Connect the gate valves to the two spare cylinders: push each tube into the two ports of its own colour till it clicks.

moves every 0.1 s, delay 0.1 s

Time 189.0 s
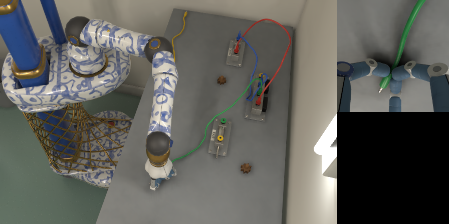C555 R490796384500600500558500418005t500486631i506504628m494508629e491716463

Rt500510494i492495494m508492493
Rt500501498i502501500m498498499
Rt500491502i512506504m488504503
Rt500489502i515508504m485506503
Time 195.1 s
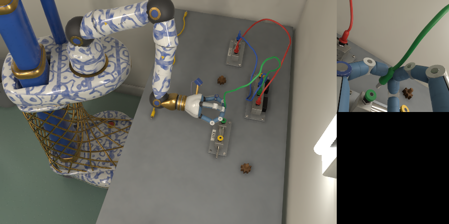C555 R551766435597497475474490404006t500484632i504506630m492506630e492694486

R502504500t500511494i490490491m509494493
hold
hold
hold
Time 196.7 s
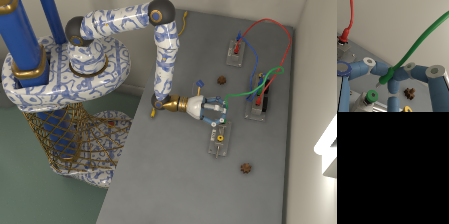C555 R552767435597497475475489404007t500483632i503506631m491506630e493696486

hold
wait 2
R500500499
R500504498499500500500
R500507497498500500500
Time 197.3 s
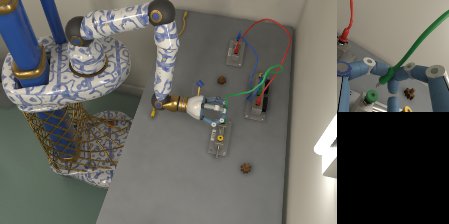C555 R552767435597497475475489404007t500483632i503506631m491506630e493696486

R500509498498501500500
R499509498498501500500
R499508499
R500506499499500500500
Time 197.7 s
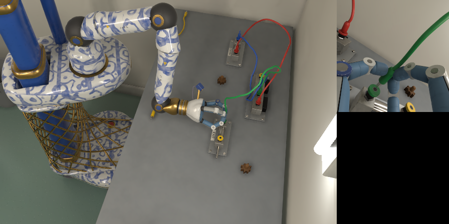C555 R552771434597496474474486404007t500483632i503506631m491506630e495700485

R500506500
R500507500
hold
R500503500t500513493i489489490m510493492
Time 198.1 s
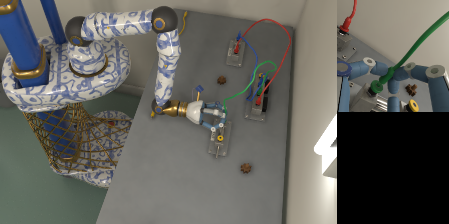C555 R552773434597495474474486405007t500483632i504506631m492506630e495703484

R500502500t500514492i487488488m511492491
Rt500515490i485487485m513491488
Rt500516489i484487484m514491487
hold
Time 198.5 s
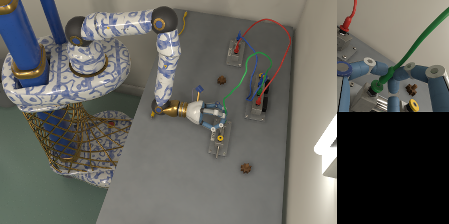C555 R552773434597496474474486405006t500484633i504506631m492506630e495703484

hold
R500504500
R500507500t500522483i477483473m521486477
R500510500t500527478i473480464m526484469
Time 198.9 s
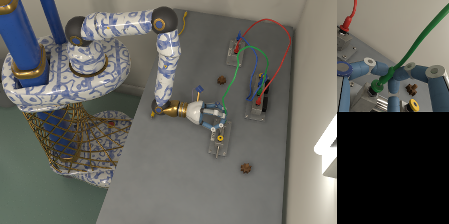C555 R552774434597495474474486405006t500484632i504506631m492506630e496703484

R500510500t500527477i473480463m526484467e504512502
R500512500m526483467e504512502
R500515500t500527476i472479461m526483466e503512498
R499516499
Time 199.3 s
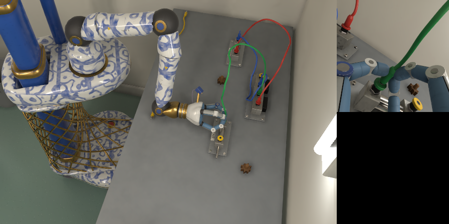C555 R552776434597495475474486404006t500485632i504507631m493506631e497706484

R500514499
R500514499
hold
hold
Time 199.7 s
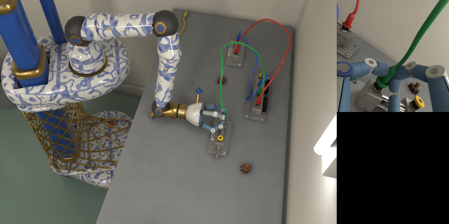C555 R552776434597494474474486404005t500485632i505507632m494506631e497707484

hold
hold
hold
R500507499
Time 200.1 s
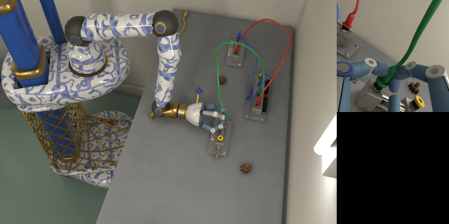C555 R552776434597494474474486404005t500485632i505507632m494506631e497707484

R500501500
R500499500t500528476m526482465
R499498499
R499498499
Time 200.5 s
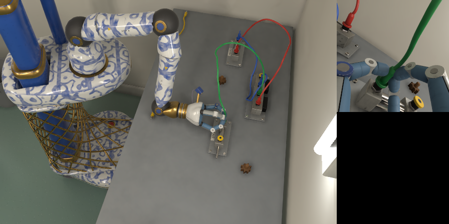C555 R552776434597496474474486404005t500485633i504507632m493506632e496705484

R500498499
hold
hold
hold
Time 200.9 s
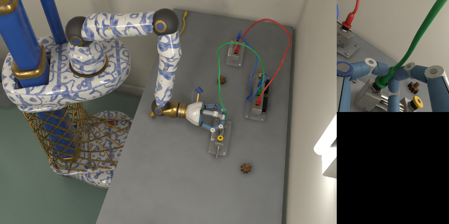C555 R552776434597496474474486405005t500485633i503506632m492506632e496705484

hold
hold
hold
hold
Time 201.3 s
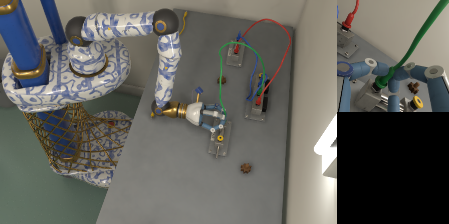C555 R552776434597496474474486405005t500485633i503506632m492506632e496705484

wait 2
R500499500i471480460
R499500500t500525480i475482468m524484471
Rt500514490i489490486m512491487
R498500500t500501498i506500498m497500498
R495500501t500498500i511503501m493502501
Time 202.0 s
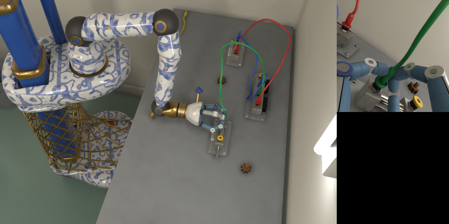C555 R552776434597496474474486405006t500485633i503507632m492506632e496705484

R490498502t500502500i510502501m496500502
R482495504499499502500t500497499i513503501m492503502
R475494506498497504500t500491500i511504500m490505500
R468493508496493509500t500491500i508503500m492505500e497487507
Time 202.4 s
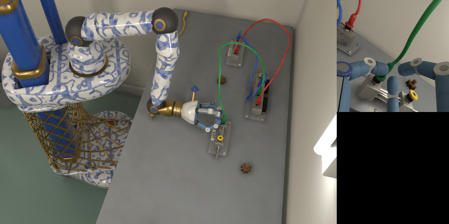C555 R547774435597497475475484404019t500482633i516510632m486508633e496703484

R463494509494490515500t500495500m495503500e496484511
R463495509491486521500i501501500e495481514
R463497509489483526500e494480517
R464499509488482528500e494480522
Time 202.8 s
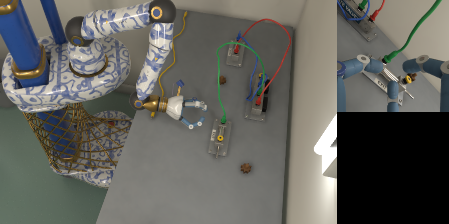C555 R532773440598519490496471404033t500475633i521512632m479512633e494697488

R464499509488482529500e494482525
R465499509488481530500e495485528
R465499509488481530500e496489531
R465500509487481530500e497495533
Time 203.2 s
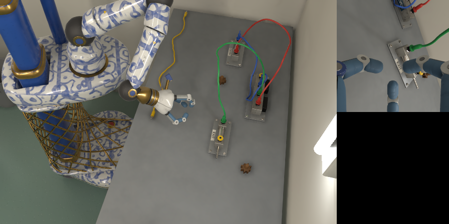C555 R517773444582557507534462414033t500475633i521512632m479512633e492689498

R465500509487481530500e498500536
R465500509487482530500e499506538
R466500509488482530500e500511539
R467500510488482529500e501516540
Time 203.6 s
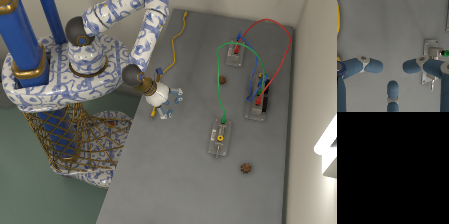C555 R501774449548587511569470434033t500475633i521512632m479512633e491689512

R468502510488482529500e501522540
R473508508489485525500e501525534
R478515506492488520500e503528527
R485521504495491514500e504525517
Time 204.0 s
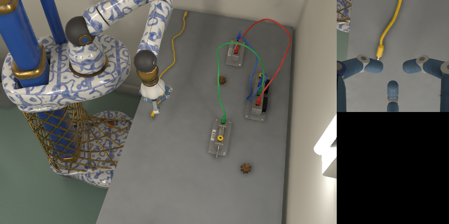C555 R488777453511599504589492455033t500475633i521512632m479512633e492697527

R492523502497495508500
R496520501498498504500
R499515500
R500508500
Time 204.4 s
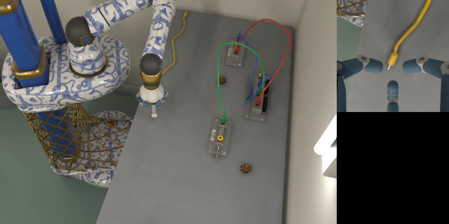C555 R484786454500600500592500461033t500475633i521512632m479512633e493705532

hold
hold
hold
R502506501
R504513503
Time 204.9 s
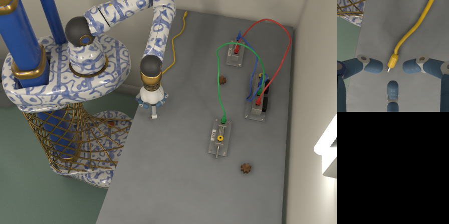C555 R484787453500600500592500461033t500475633i521512632m479512633e494706532

R504519503500499500500
R504520503
R502516501e503510499
R501509501e502508499
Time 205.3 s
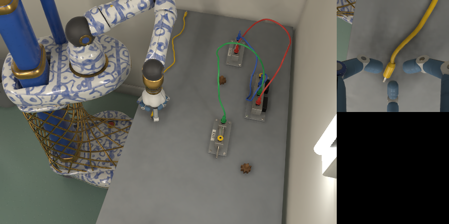C555 R486794455500600500592500462033t500475633i521512632m479512633e494709532

R500504500e501503499
Re500500499
Ri500500501
hold
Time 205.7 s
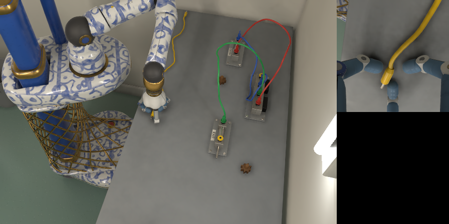C555 R486797455500600500592500462033t500475632i521512632m479512632e495711532

Rt500503500i498499501m502499501
Rt500505500i496498500m504498500
hold
Rt500504500i496498500m504498500
Ri497498501m503498501
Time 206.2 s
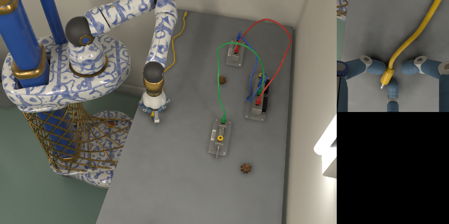C555 R486797455500600500592500462025t500480632i518511632m482510632e495711532

R500501500t500503501i497498501m503498501
Rt500498501i497498501m504498501
Rt500497500i496498500m504498500
Ri496498500m504497500
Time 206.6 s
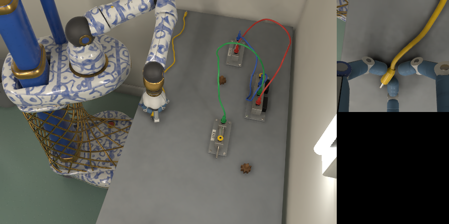C555 R486797455500600500592500462019t500482633i515508632m485509632e495711532

Ri496498500m504497500
Ri496498501
Ri497498501m503498501
Ri497498501m504498501
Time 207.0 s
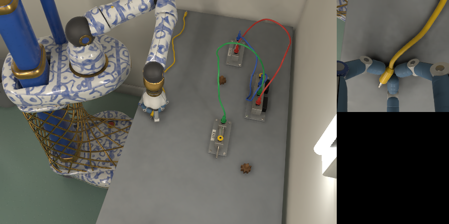C555 R486797455500600500592500462014t500479632i510506632m490506632e495711532

Ri496498501m504498501
Ri496498500m504497500
Ri499499500m504497500
Rt500505498i497498497m503497497
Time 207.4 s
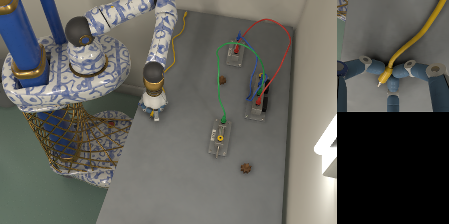C555 R486797455500600500592500462009t500478633i506504633m493505633e495711532

Rt500511495i490494491m510494491
Rt500516491i483491484m516491484
Rt500515491i482491483m517490483
Rt500515491i481490484m518489484
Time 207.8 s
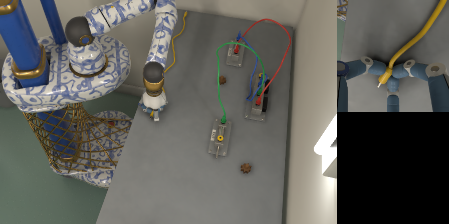C555 R486797455500600500592500462007t500481632i507503632m494504632e495711532

hold
hold
R500495500
R500490500
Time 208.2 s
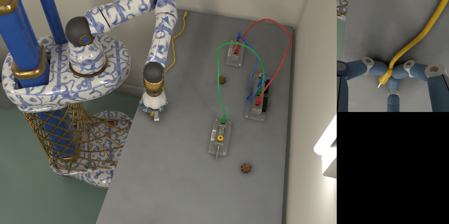C555 R486797455500600500592500462005t500481632i506503631m495504631e495711532

R502482499501501498500
R504476497502502496500e498486495
R509473493504506492500
R514474489506509488500
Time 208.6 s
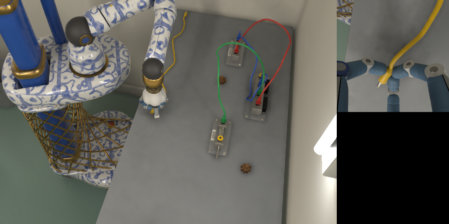C555 R487790454503600501592498461005t500481632i506503632m495504631e494706531

R520478483509513482500
R524482480511515478500
R528485478512517475500e499478452
R529486479512518474500e497483453
